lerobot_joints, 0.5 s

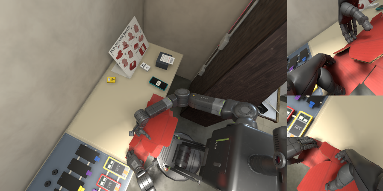R joints 60 10 -61 78 66 -95 68, 428 43 942, -65 27 -70, 73 1 -68, 88, tips 15 -5 124, 21 98 126, 4 99 125, -11 91 122, -28 98 106. L joints 12 40 -25 116 40 -65 22, 417 177 878, -3 -20 -98, -95 31 -4, 85, tips 16 5 124, 21 -95 126, 5 -97 125, -12 -98 121, -27 -96 106. Torso joints 363. Base. Camera 411 136 1873, 14 -36 -92, -91 -40 2
{"right_j1.pos": 59.9, "right_j2.pos": 9.9, "right_j3.pos": -60.9, "right_j4.pos": 77.9, "right_j5.pos": 66.1, "right_j6.pos": -95.1, "right_j7.pos": 67.7, "right_grip.pos": 92, "right_thumb_x.pos": 15.2, "right_thumb_y.pos": -4.6, "right_thumb_z.pos": 124.2, "right_index_x.pos": 20.6, "right_index_y.pos": 98.1, "right_index_z.pos": 125.7, "right_middle_x.pos": 4.2, "right_middle_y.pos": 98.6, "right_middle_z.pos": 124.8, "right_ring_x.pos": -11.4, "right_ring_y.pos": 91.1, "right_ring_z.pos": 121.8, "right_little_x.pos": -27.6, "right_little_y.pos": 97.7, "right_little_z.pos": 105.8, "left_j1.pos": 12.1, "left_j2.pos": 39.8, "left_j3.pos": -24.7, "left_j4.pos": 116.0, "left_j5.pos": 39.9, "left_j6.pos": -64.8, "left_j7.pos": 22.2, "left_grip.pos": 89, "left_thumb_x.pos": 15.6, "left_thumb_y.pos": 4.6, "left_thumb_z.pos": 124.4, "left_index_x.pos": 21.3, "left_index_y.pos": -94.6, "left_index_z.pos": 125.7, "left_middle_x.pos": 5.1, "left_middle_y.pos": -96.7, "left_middle_z.pos": 125.0, "left_ring_x.pos": -12.3, "left_ring_y.pos": -97.6, "left_ring_z.pos": 121.5, "left_little_x.pos": -27.4, "left_little_y.pos": -96.5, "left_little_z.pos": 106.3, "t1.pos": 363.1, "forward.pos": 0.0, "left.pos": 0.0, "turn_left.pos": 0.0}

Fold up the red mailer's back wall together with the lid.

{"right_j1.pos": 57.9, "right_j2.pos": 9.9, "right_j3.pos": -60.9, "right_j4.pos": 76.9, "right_j5.pos": 67.5, "right_j6.pos": -94.5, "right_j7.pos": 67.1, "right_grip.pos": 93, "right_thumb_x.pos": 15.3, "right_thumb_y.pos": -4.9, "right_thumb_z.pos": 124.2, "right_index_x.pos": 20.5, "right_index_y.pos": 98.2, "right_index_z.pos": 125.7, "right_middle_x.pos": 3.4, "right_middle_y.pos": 101.5, "right_middle_z.pos": 125.3, "right_ring_x.pos": -15.6, "right_ring_y.pos": 115.3, "right_ring_z.pos": 117.8, "right_little_x.pos": -28.4, "right_little_y.pos": 99.3, "right_little_z.pos": 104.9, "left_j1.pos": 10.3, "left_j2.pos": 39.5, "left_j3.pos": -24.9, "left_j4.pos": 115.1, "left_j5.pos": 38.8, "left_j6.pos": -62.3, "left_j7.pos": 21.7, "left_grip.pos": 86, "left_thumb_x.pos": 14.6, "left_thumb_y.pos": 1.5, "left_thumb_z.pos": 124.3, "left_index_x.pos": 21.2, "left_index_y.pos": -95.0, "left_index_z.pos": 125.6, "left_middle_x.pos": 4.2, "left_middle_y.pos": -95.9, "left_middle_z.pos": 125.0, "left_ring_x.pos": -12.4, "left_ring_y.pos": -97.6, "left_ring_z.pos": 121.5, "left_little_x.pos": -27.6, "left_little_y.pos": -97.9, "left_little_z.pos": 105.6, "t1.pos": 361.9, "forward.pos": -0.1, "left.pos": 0.0, "turn_left.pos": 0.0}
